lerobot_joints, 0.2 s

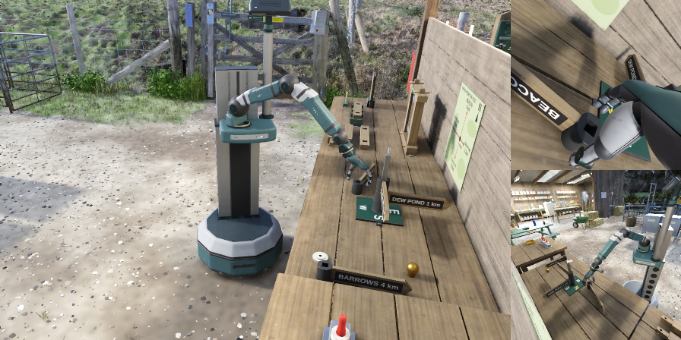R joints -50 56 77 10 0, 498 547 69, 0 0 -100, 64 77 0, 81, tips 15 -2 125, 21 95 126, 4 94 125. Torso joints 568. Base. Camera 2062 -176 931, -89 12 -44, 13 99 1
{"j1.pos": -50.0, "j2.pos": 55.7, "j3.pos": 77.3, "j4.pos": 9.9, "j5.pos": 0.0, "grip.pos": 85, "thumb_x.pos": 15.2, "thumb_y.pos": -1.7, "thumb_z.pos": 124.7, "index_x.pos": 21.5, "index_y.pos": 94.6, "index_z.pos": 125.5, "middle_x.pos": 3.7, "middle_y.pos": 94.5, "middle_z.pos": 125.2, "t1.pos": 567.6, "forward.pos": 0.0, "left.pos": 0.0, "turn_left.pos": 0.0}

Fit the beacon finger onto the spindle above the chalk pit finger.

{"j1.pos": -50.0, "j2.pos": 57.2, "j3.pos": 76.9, "j4.pos": 8.7, "j5.pos": 0.0, "grip.pos": 84, "thumb_x.pos": 15.3, "thumb_y.pos": -1.6, "thumb_z.pos": 124.8, "index_x.pos": 21.4, "index_y.pos": 94.8, "index_z.pos": 125.5, "middle_x.pos": 3.8, "middle_y.pos": 94.4, "middle_z.pos": 125.9, "t1.pos": 567.6, "forward.pos": 0.1, "left.pos": 0.0, "turn_left.pos": 0.0}
